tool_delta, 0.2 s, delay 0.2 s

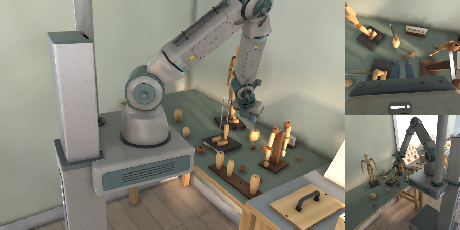R 352 534 1168, 38 79 48, 79 0 -62, 13. Base. Camera 703, 2 41 91, 100 -4 0

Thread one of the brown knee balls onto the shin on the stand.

R483505565510509488526
